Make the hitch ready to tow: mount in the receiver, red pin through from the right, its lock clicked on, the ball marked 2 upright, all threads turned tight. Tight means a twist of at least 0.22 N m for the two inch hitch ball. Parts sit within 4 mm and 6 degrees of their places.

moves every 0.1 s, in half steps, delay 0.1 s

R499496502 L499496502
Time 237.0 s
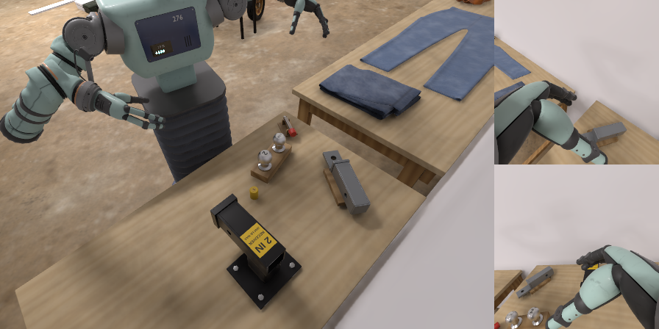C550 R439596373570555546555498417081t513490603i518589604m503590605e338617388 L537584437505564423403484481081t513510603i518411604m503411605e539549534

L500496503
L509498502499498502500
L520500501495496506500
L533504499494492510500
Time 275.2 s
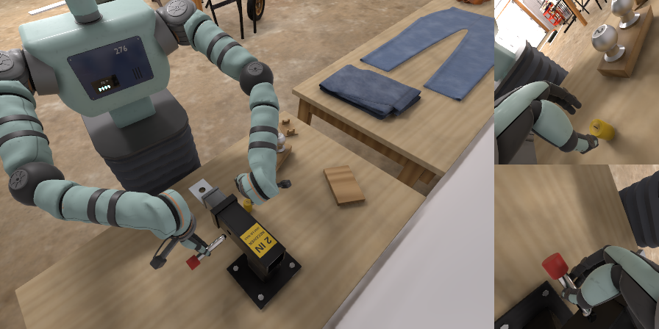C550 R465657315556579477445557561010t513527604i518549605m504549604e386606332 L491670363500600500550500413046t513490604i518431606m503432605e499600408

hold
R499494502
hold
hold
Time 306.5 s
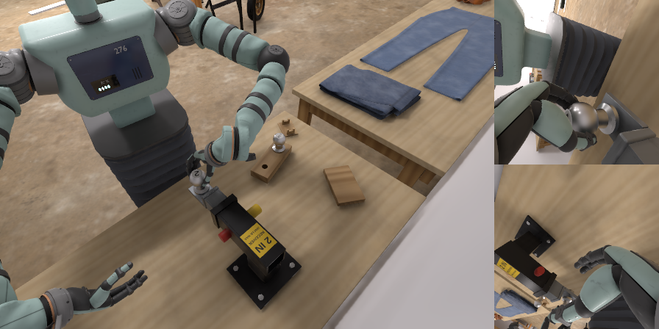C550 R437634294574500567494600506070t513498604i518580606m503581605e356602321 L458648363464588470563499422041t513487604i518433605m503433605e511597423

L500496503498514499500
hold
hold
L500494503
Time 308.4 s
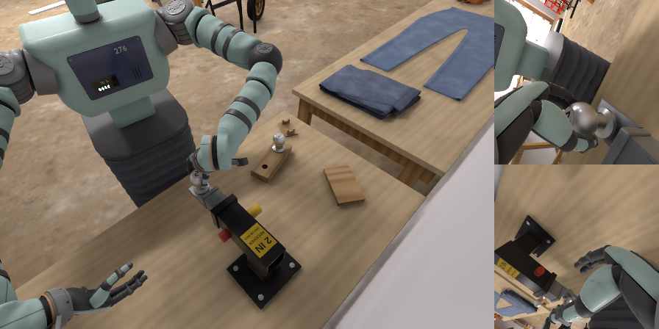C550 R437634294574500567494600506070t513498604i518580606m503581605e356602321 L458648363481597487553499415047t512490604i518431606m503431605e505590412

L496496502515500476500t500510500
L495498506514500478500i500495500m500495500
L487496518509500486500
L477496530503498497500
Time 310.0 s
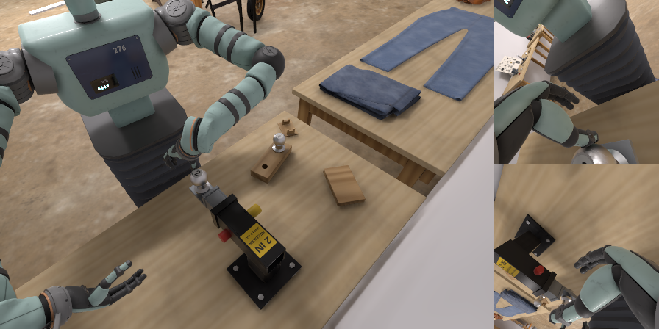C550 R436633295574500567495600506070t513498604i518580606m503581605e357602321 L448648372502600500593498462054t518487606i518420606m503420605e509596419

L520502464499480502500t496517498
L507500461t490515499
L490498465t489510499
L476496472
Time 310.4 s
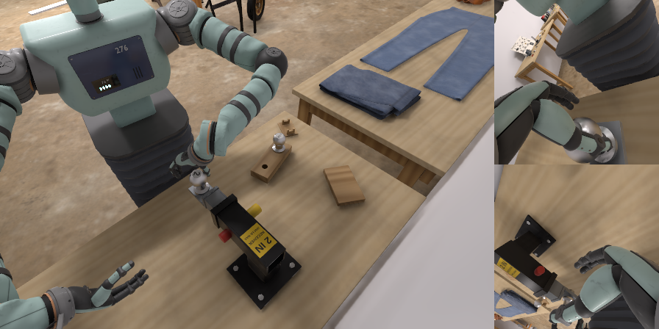C550 R437634294574500567494600506070t513498604i518580606m503581605e357602321 L453649365501600500597499478072t525505603i518420606m503420605e509597420

L469496484t490498500
L463496498t489492501
L461496512t492488502
L467496524t499487502
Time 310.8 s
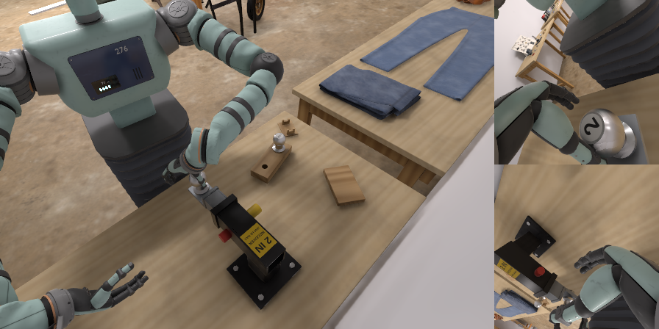C550 R437634294574500567494600507070t513498604i518580606m503581605e356602320 L448649360501600500597499477080t509512602i518420606m503420605e506598415

L477498533t507489502
L492498540t512491502
L511500540t514495502
L524500531t515499502
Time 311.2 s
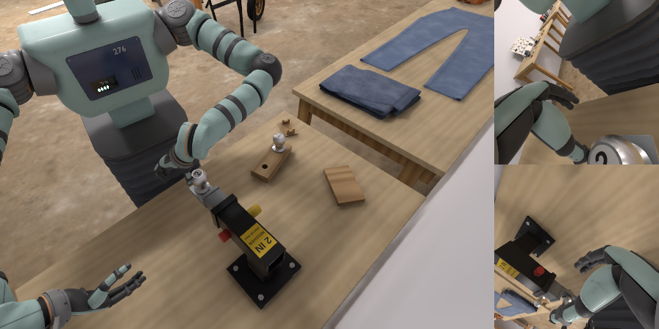C550 R436634294574500567495600507070t513498604i518580606m503581605e356602320 L443648365501600500597499476067t500499603i518420606m503420605e507599417

L536502520t516506501
L543504508t514512500
L542506491t509516499
L535506477t500517499
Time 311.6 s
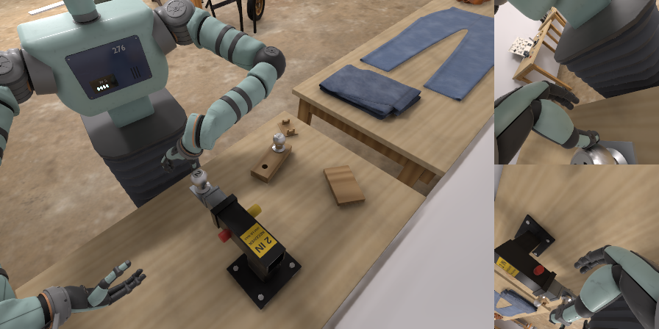C550 R436633295574500567495600506070t513498604i518580606m503581605e357602321 L447648371502600499597498477055t520488605i518420606m503420605e510598422

L521504468t497517499
L504500464t493513499
L487496468t491506499
L475496477t490500500
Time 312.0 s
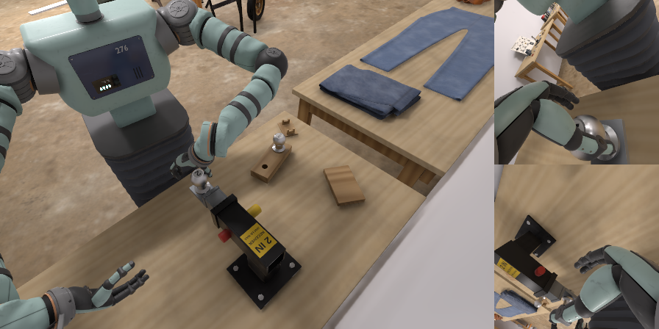C550 R437634294574500567494600506070t513498604i518580606m503581605e357602321 L453649365501600500597499478076t526508603i518420606m503420605e509597419

L466496487t490496501
L463496498t488492502
L461496512t491488502
L465498526t498486502
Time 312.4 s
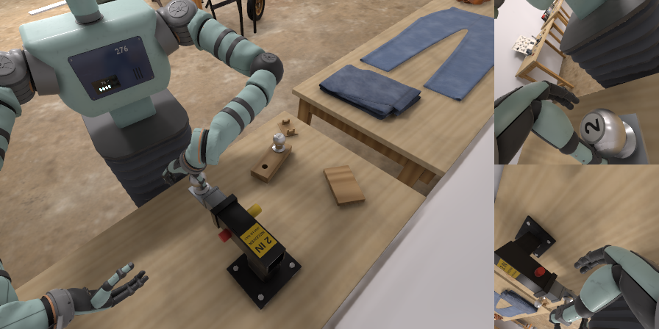C550 R437634294574500567494600506070t513498604i518580606m503581605e356602320 L449649360501600500597499477081t514514602i518420606m503420605e506598415

L478498536t505487502e506518515
L494498542t511491502e513516524
L512500539t513495502
L527502530t514500502
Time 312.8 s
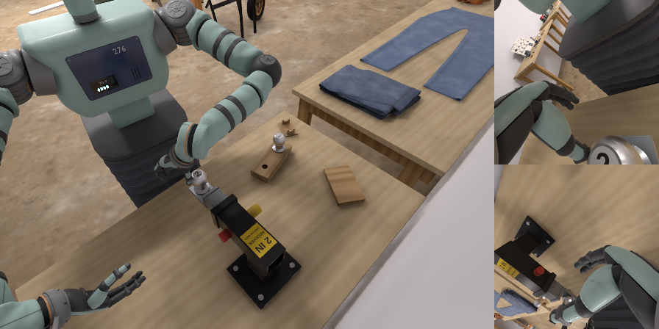C550 R436634294574500567495600506070t513498604i518580606m503581605e356602321 L442649366501600499597499476063t502496603i518420606m503420605e506600417

L537502518t514505501
L543506505t513512500
L540506489t508516499
L533506476500498503500t500519499
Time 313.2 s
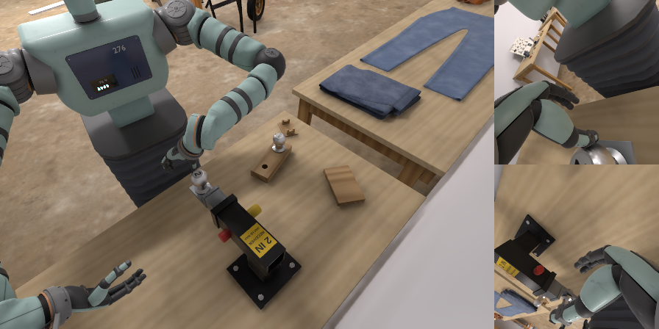C550 R436633295574500567495600506070t513498604i518580606m503581605e357602321 L448648371502600499597498477054t520486605i518420606m503420605e510599422

L520504467t497518499
L504502464t492514499
L487500468t490507499
L474498475t489500500
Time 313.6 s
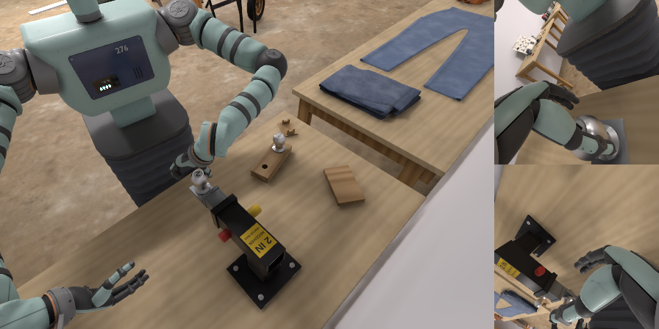C550 R437634294574500567494600506070t513498604i518580606m503581605e357602321 L453649366501600500598499478074t527506603i518420606m503420605e509598420

L465496489t488496501
L462498502t488491502
L463498516t492488502
L468498526t499487502
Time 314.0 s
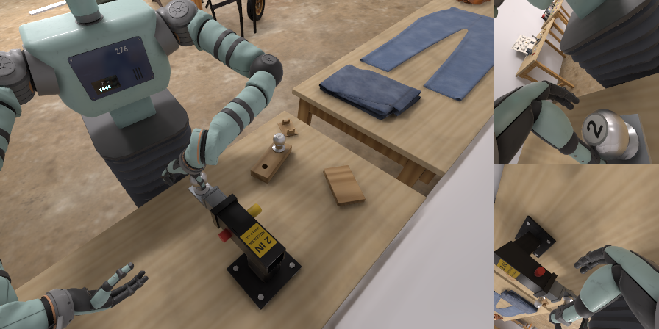C550 R437634294574500567494600507070t513498604i518580606m503581605e356602320 L447649360501600500597499477080t508512602i518420606m503420605e505599415

L482498521t506488502
Lt511491502
Lt513495502
Lt513498501
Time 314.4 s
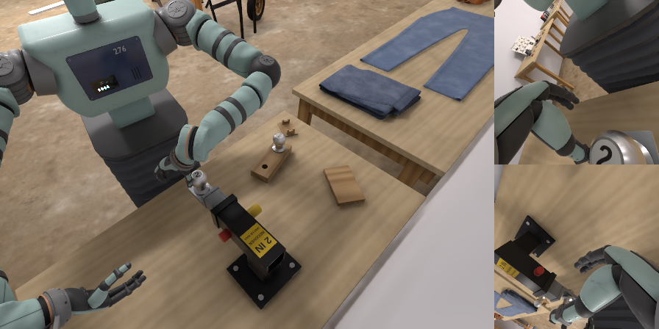C550 R436634294574500567495600506070t513498604i518580606m503581605e356602320 L443649363501600500597499477065t502498603i518420606m503420605e505600415

Lt514501501
Lt514503501
Lt514506501
L504502508t513507500
